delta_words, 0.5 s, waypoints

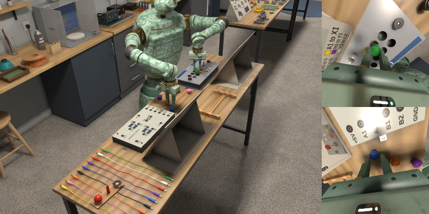R 11 966 1470, 0 100 -1, -79 1 61, 30. L 203 933 1829, -1 100 1, -99 -1 15, 23. Base. Camera 1035, -3 56 83, 100 5 0

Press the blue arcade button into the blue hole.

R right 3 down 13 away 1 tipaway 0 L right 4 down 4 near 4 close 23 B500500500
